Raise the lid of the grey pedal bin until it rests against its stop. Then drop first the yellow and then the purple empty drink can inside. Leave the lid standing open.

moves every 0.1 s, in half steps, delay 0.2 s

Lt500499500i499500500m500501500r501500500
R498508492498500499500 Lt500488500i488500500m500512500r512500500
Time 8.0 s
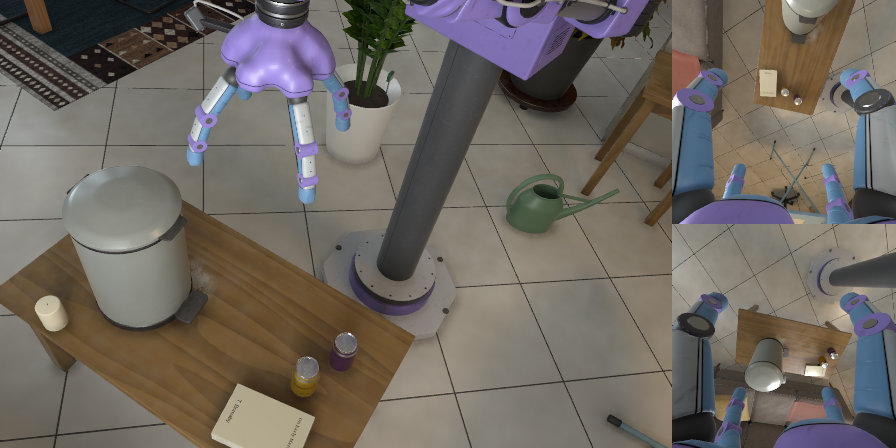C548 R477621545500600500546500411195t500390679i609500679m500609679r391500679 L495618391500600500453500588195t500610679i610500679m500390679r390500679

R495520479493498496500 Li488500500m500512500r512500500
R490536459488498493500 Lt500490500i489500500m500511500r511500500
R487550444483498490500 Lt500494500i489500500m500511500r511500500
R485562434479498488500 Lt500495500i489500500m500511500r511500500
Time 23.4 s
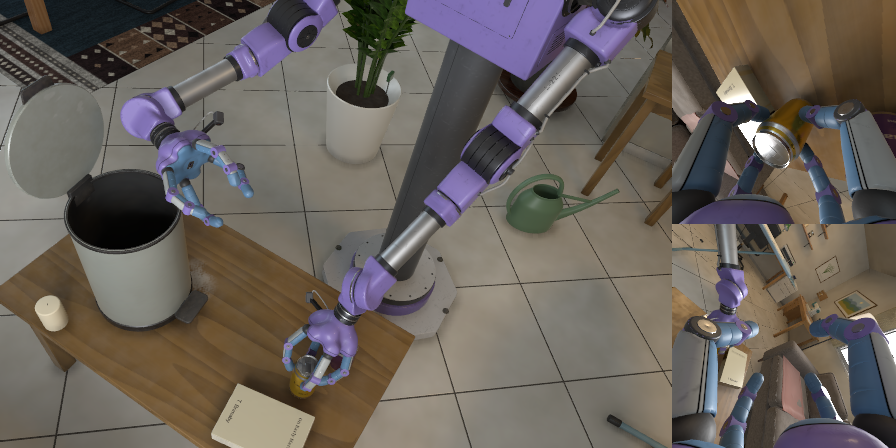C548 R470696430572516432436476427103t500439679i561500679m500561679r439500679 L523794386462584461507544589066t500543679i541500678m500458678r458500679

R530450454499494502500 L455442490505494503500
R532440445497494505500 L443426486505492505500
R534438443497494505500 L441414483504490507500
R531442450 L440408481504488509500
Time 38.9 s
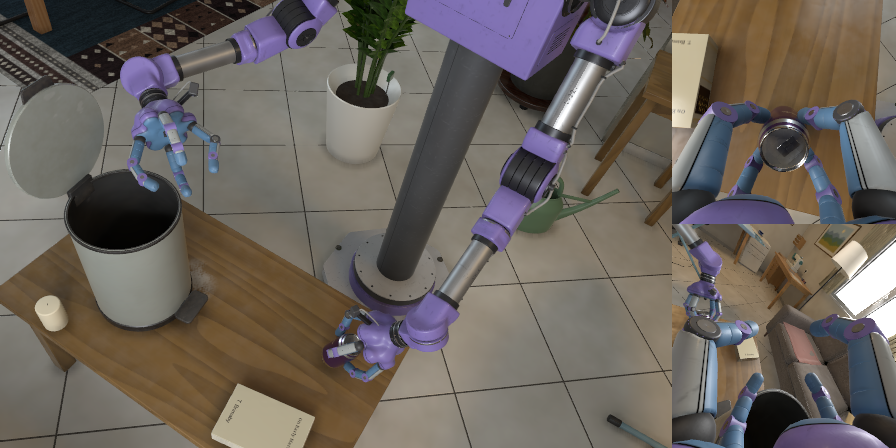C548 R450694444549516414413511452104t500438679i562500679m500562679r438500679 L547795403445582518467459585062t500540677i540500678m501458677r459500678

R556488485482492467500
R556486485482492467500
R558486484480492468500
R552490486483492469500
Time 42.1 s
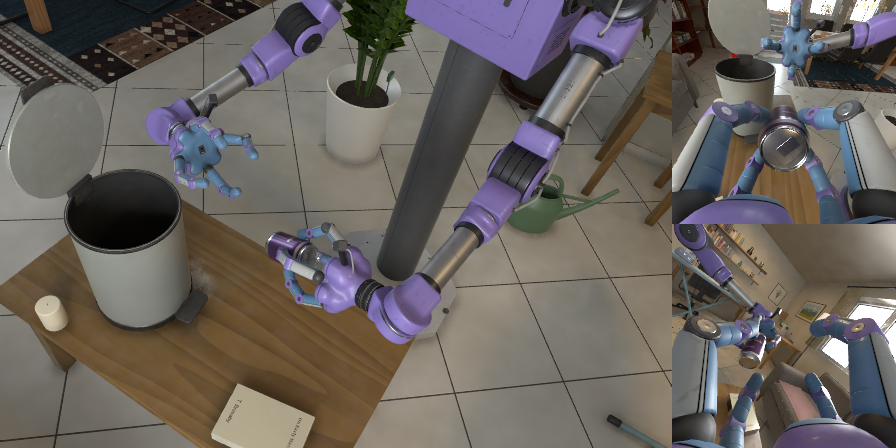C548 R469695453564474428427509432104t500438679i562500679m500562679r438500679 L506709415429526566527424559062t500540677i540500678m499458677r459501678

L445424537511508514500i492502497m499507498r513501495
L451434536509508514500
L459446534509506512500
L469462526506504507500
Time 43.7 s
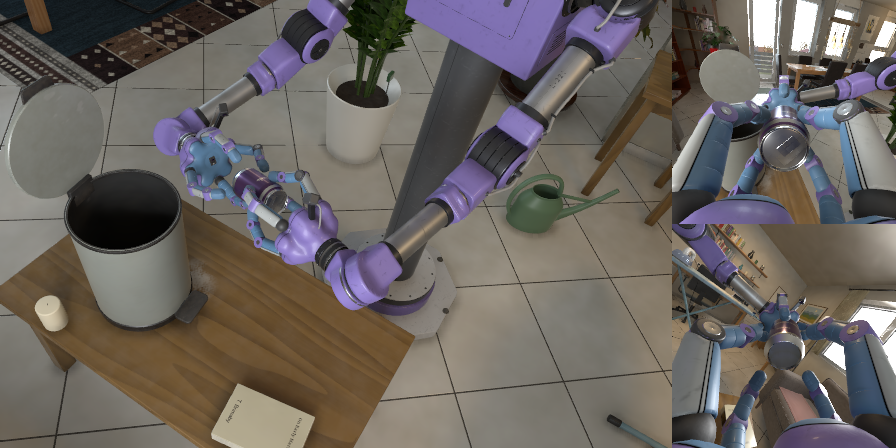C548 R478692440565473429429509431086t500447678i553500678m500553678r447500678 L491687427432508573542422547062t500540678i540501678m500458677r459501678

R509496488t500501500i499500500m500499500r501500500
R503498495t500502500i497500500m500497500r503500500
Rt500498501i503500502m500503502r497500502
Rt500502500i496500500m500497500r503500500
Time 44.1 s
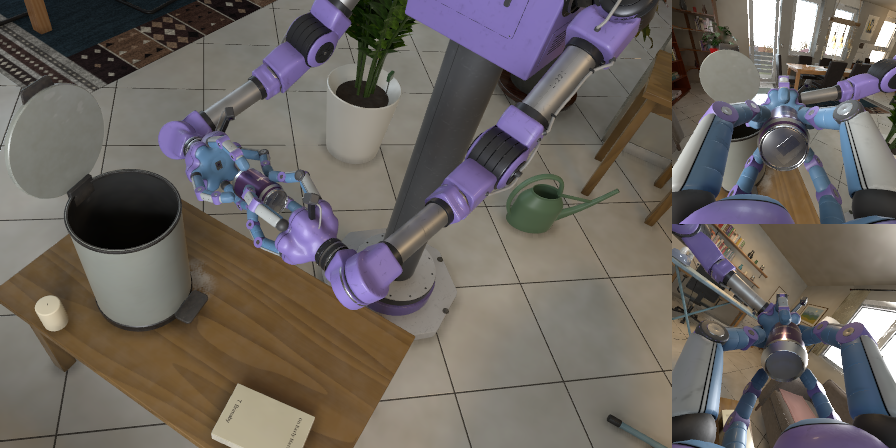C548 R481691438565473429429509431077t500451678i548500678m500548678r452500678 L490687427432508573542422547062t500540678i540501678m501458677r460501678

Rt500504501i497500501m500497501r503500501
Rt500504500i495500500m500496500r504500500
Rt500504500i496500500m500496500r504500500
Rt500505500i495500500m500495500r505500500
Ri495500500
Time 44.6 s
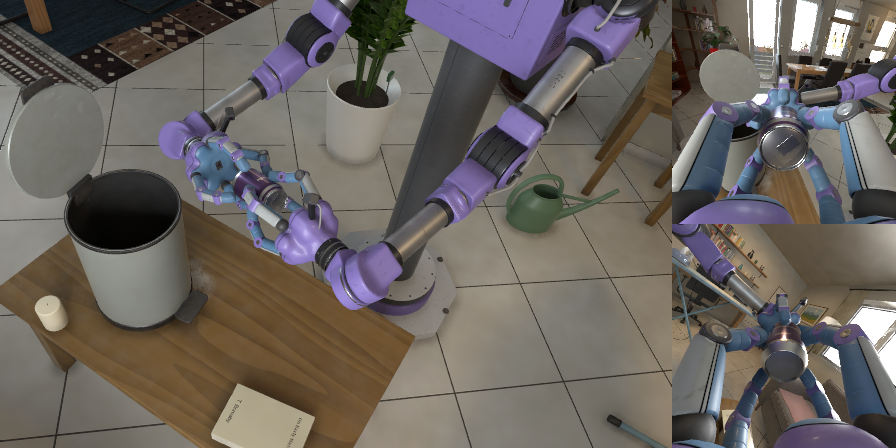C548 R481691438565473429429509431071t500455679i545500679m500546679r455500679 L491687427432508573542422547062t500540678i540501678m501458677r460501678

Rt500505500i496500500m500496500r504500500
Rt500505500i501500500m500496500r504500500
Rt500501500i498500500m500499500r501500500
Rt500504498i493500497m500494498r506500498 Lt500494497i492501497m498505498r512502495
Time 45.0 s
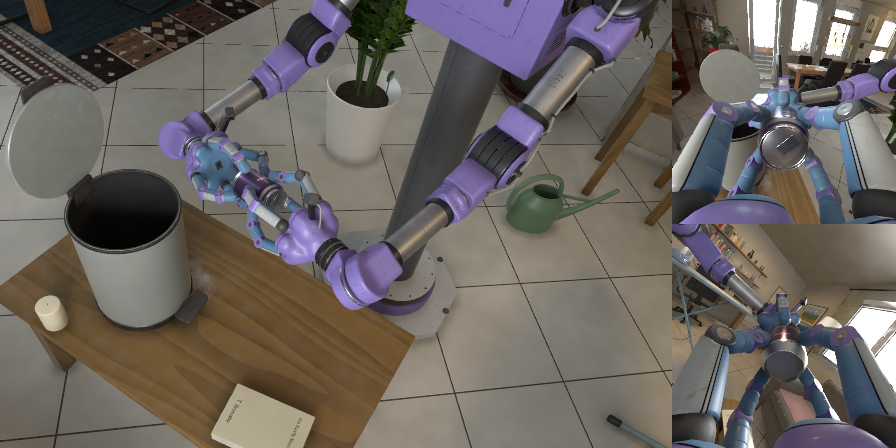C548 R481691438565473429429509431062t500459679i542500679m500542679r459500679 L491687427432508573542422547062t500540678i540501678m501458677r460501678

Rt500507497i487500496m500489496r510500496
Rt500510496i485500494m500486495r513500495
Rm500487495
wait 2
Lt500497499i496500499m499503500r506501498
Lt500501500i499500500m500501500r501500500
Lt500502500i502500500m500498500r498500500
Lt500504500i504500500m500496500r496500500
Lt500511500i514500500m500488500r488500500
Lt500518501i520500500m500480501r480499500
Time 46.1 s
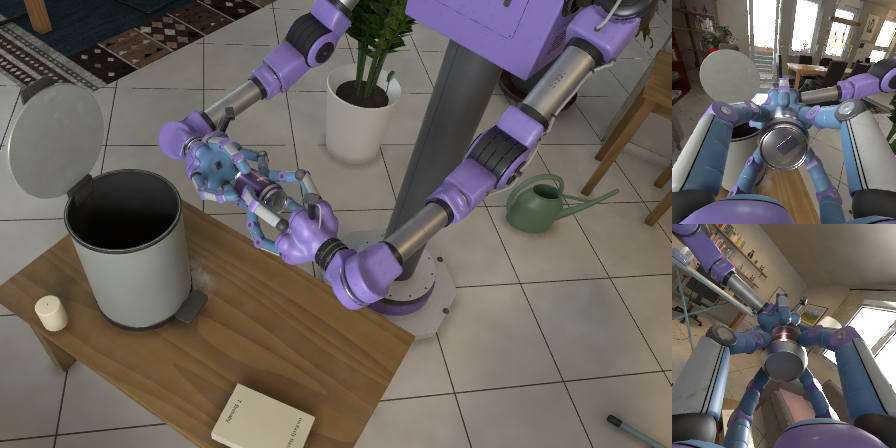C548 R481691438565473429429509431060t500461679i540500678m500540678r460500678 L490687427432508573542423547067t500542677i542500678m500456677r457501678

R500498500 Lm500485501r483499501
Lt500509501i510500500r490499501
Lt500504501
hold
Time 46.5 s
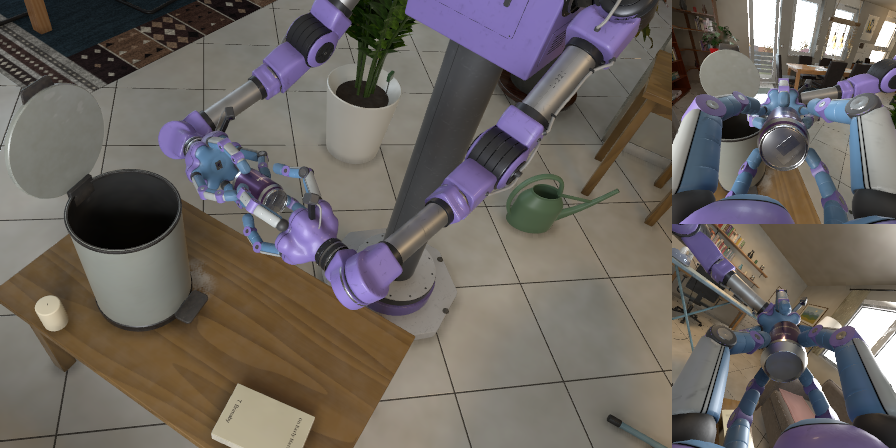C548 R481690438565473429429509431060t500461679i540500678m500540678r460500678 L490687427432508573542422547101t500560678i561500678m500439678r439500679

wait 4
R495502505501500504500 L505498495
R487506515504498509500 L513494485
R475508526508498517500 L526488471
R465510533514500524500 L538484458
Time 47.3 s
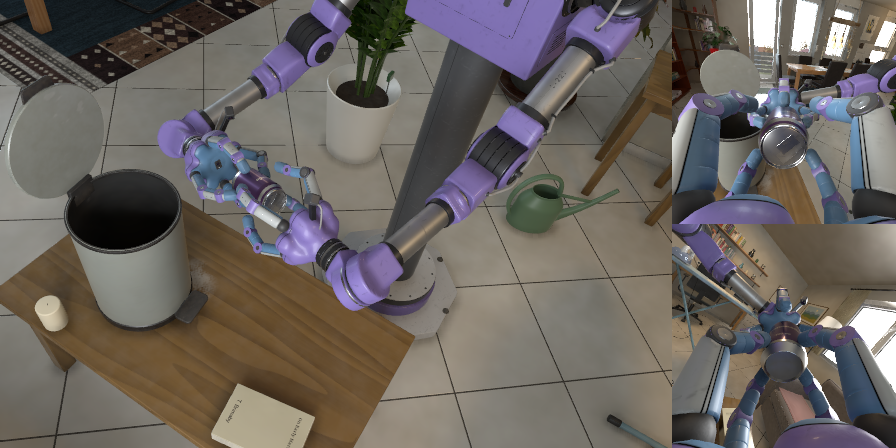C548 R480691439566476429429508430060t500461679i540500678m500540678r460500678 L492686426432508573542422547103t500562679i562500678m500439678r438500679

R453510536517502529500 L547482448
R446508531517504531500 L550478443
R440506526518504533500i487499496m501488496 L547478448500502500500
R437504521518506533500 L541482457
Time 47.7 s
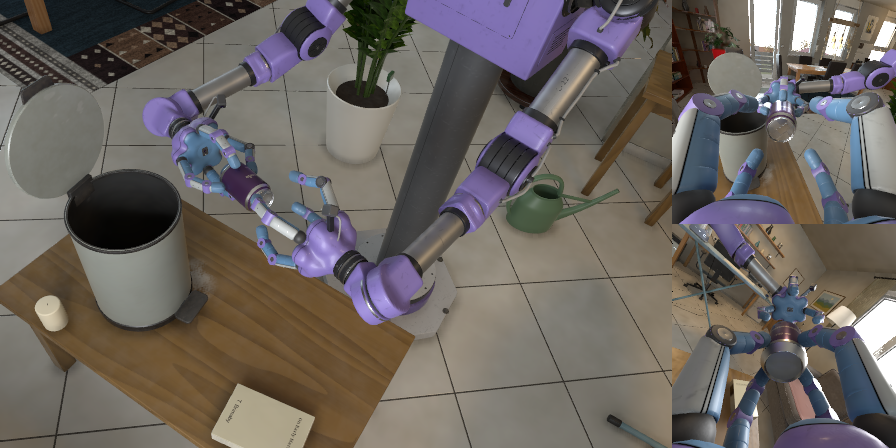C548 R470694446568497427427501432060t500461679i540500678m500540678r460500678 L501682415432508573542423548103t500562679i562500678m500439678r438500679

R432502516517508531500 L530488468
R431502512517510531500 L518492479
R429500510516512531500 L509496488
R430502508516512531500
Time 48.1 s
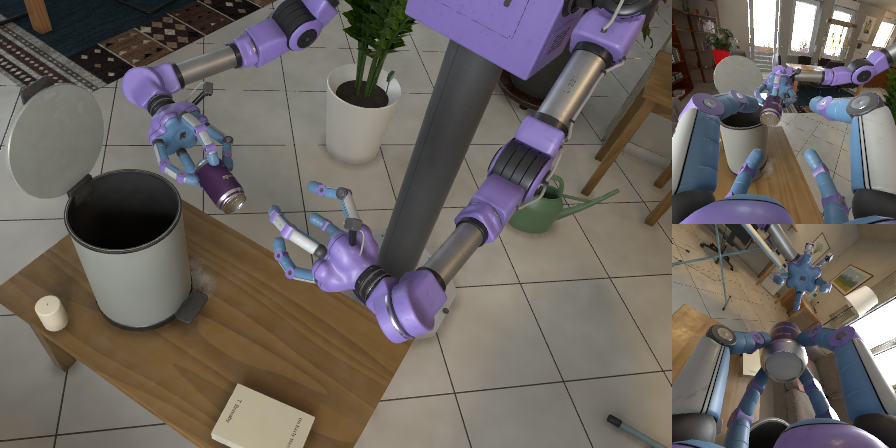C548 R456695449562522425424492435060t500461679i540500679m500540678r460500678 L508679408433508573542423547103t500562679i562500678m500439678r438500679

R428504507517512531500
R429506504517514531500
R432512506517514531500
R431516504517514531500
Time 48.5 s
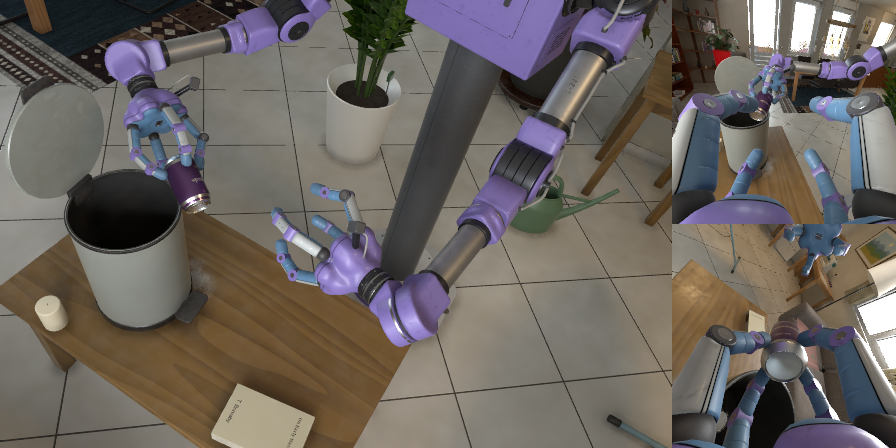C548 R440697451547544424422482441060t500461679i540500679m500540678r460500678 L508679407433508574542423547103t500562679i562500678m500439678r438500679

R434524501517514531500
R438534500519514530500
R444544499519512530500
R450552497519510528500
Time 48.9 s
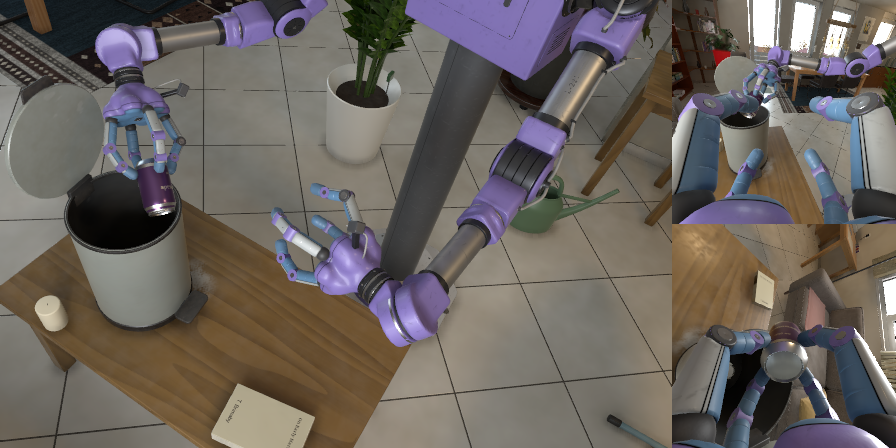C548 R425703452528562427421472445060t500461679i540500679m500540678r460500678 L508679407433508574542423547103t500562679i562500678m500439678r438500679

R458552497518510525500
R467546498515508521500
R475540498512506518500
R483530498509506512500
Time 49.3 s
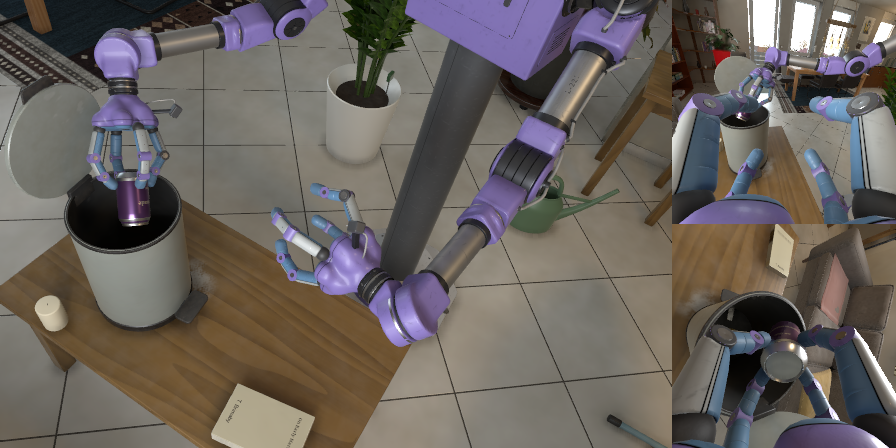C548 R415714452512574434424464446060t500461679i540500679m500540678r460500678 L508679407433508574542423547103t500562679i562500678m500439678r438500679

R489518498506504509500
hold
R500502500
hold
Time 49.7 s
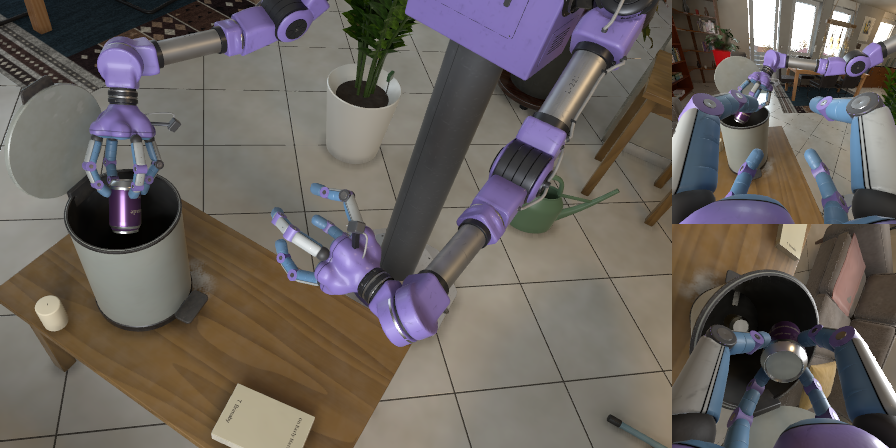C548 R412718451505578438425462446060t500461679i540500679m500540678r460500678 L508679407433508574542423547103t500562679i562500678m500439678r438500679

hold
Rt500504498i493500498m501494498r506500498
Rt500501500i499500500m500499500r501500500
Rt500498500i502500500m500502500r498500500
Rt500496500i504500500m500504500r496500500
Rt500492500i507500500m500507500r492500500
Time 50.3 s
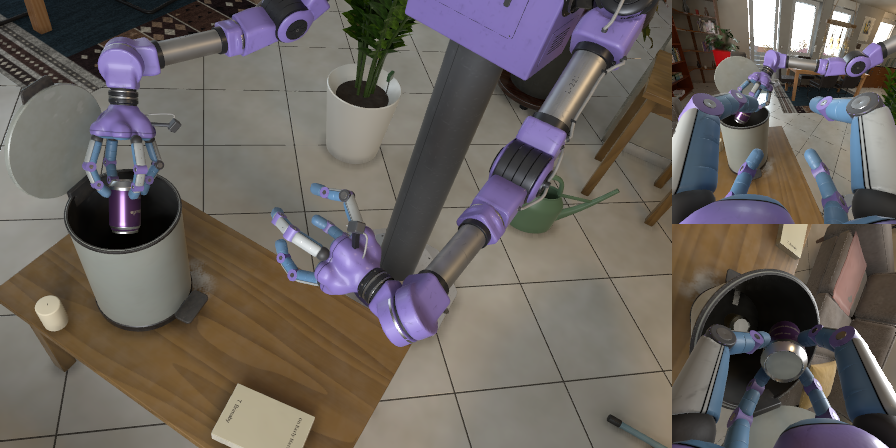C548 R412718451505578438425462446062t500459679i541500679m500541679r459500679 L508679407433508574542423547103t500562679i562500678m500439678r438500679

Rt500493500i507500500m500507500
Rt500496500i505500500m500504500
Ri502500500r499500500
R500494500500502500500t500489500i511500500m500511500r489500500
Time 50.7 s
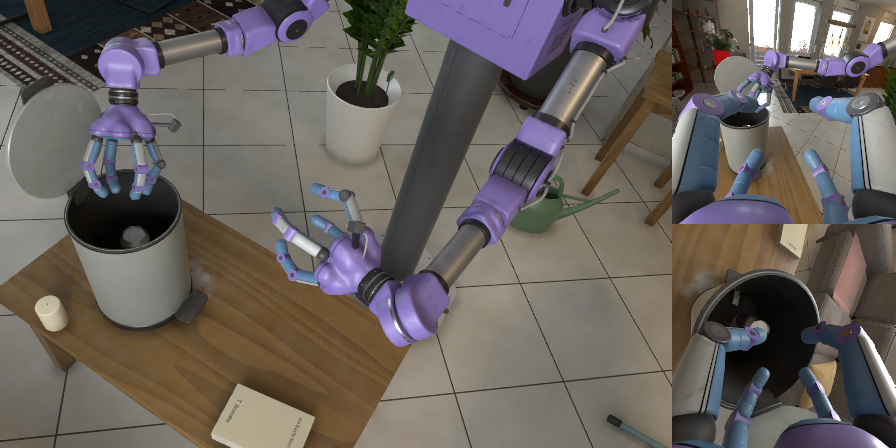C548 R412718451505578438425462446077t500452679i548500679m500548679r452500679 L508679407433508574542423547103t500562679i562500678m500439678r438500679

R502484501498508499500t500477500i522500500m500523500r478500500
R505468505495514497500t500478500i522500500m500522500r478500500
R506454507493522496500r485500500
R510436500492522492500
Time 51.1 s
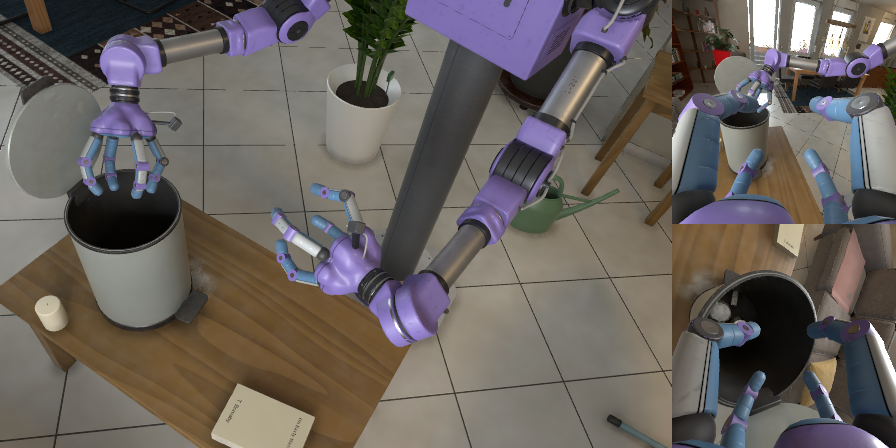C548 R413715452502577436422462451114t500432679i566500679m500566679r434500679 L508679407433508574542423547103t500562679i562500678m500439678r438500679

R518422488491514488500
R522414470489502486500
R526416455488488484500
R529420446488480484500
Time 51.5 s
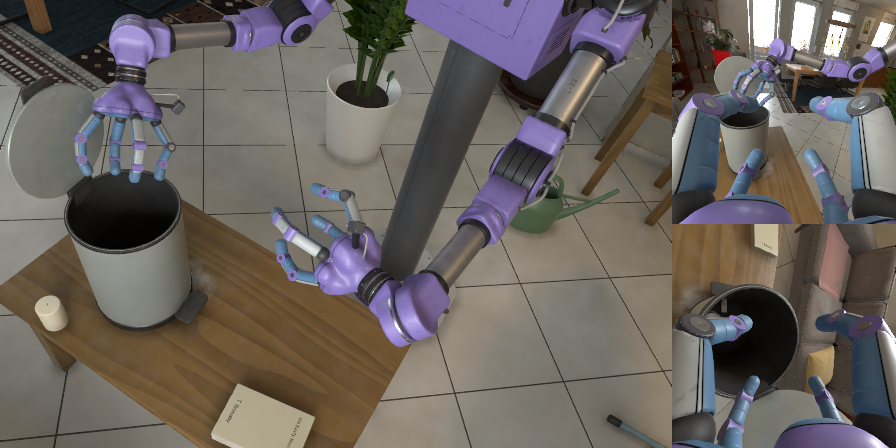C548 R416699449501573431414465462124t500428679i572500679m500571679r428500679 L508679407433508574542423547103t500562679i562500678m500439678r438500679

R527426447487478489500
R523440458489480490500
R516458470492484494500
R510476479495490495500
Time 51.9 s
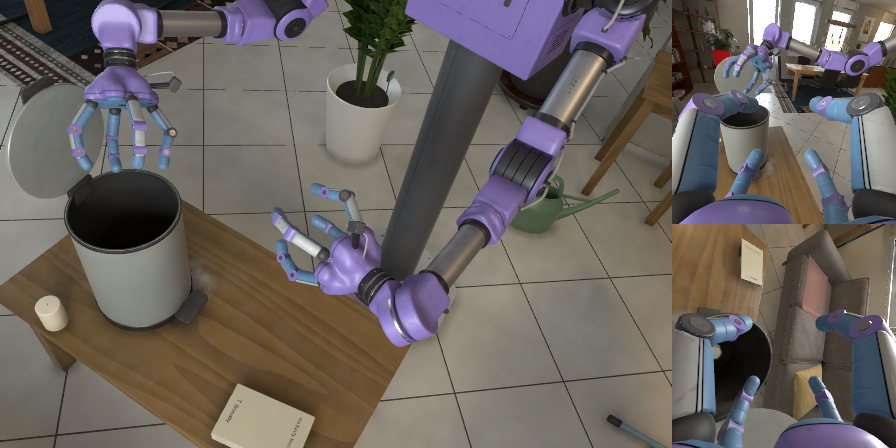C548 R422683439517566427417469453124t500428679i572500679m500571679r428500679 L508679407433508574542423547103t500562679i562500678m500439678r438500679

R504490491
hold
hold
hold
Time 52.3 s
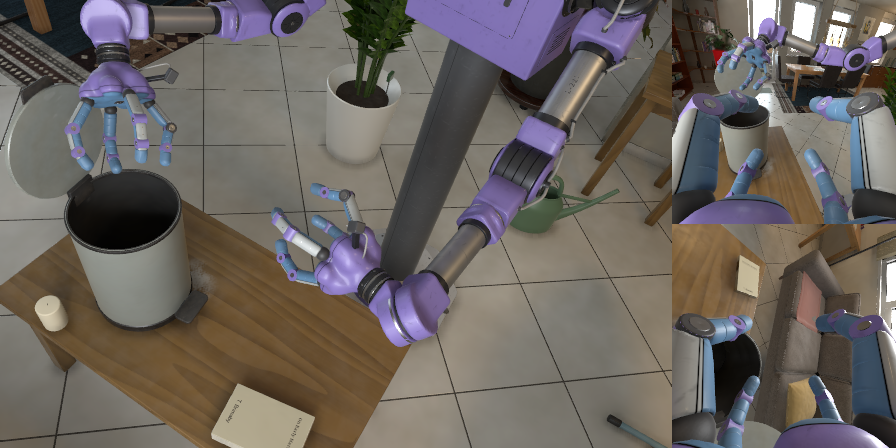C548 R424680436522564426419470450124t500428679i572500679m500571679r428500679 L508679407433508574542423547103t500562679i562500678m500439678r438500679

hold
hold
hold
hold
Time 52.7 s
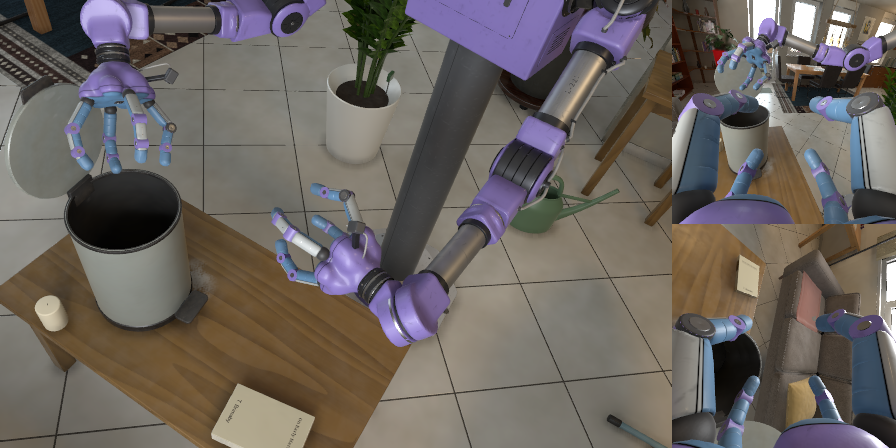C548 R424680436522564426419470450124t500428679i572500679m500571679r428500679 L508679407433508574542423547103t500562679i562500678m500439678r438500679

hold
hold
hold
hold
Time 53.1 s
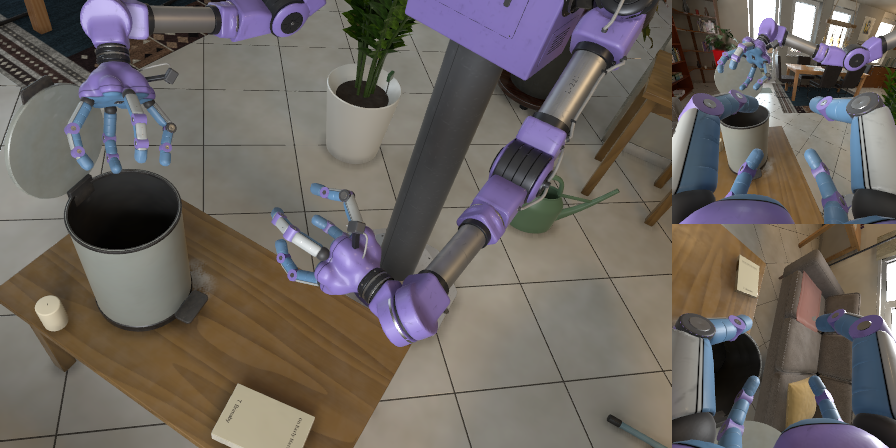C548 R424680436522564426419470450124t500428679i572500679m500571679r428500679 L508679407433508574542423547103t500562679i562500678m500439678r438500679

done
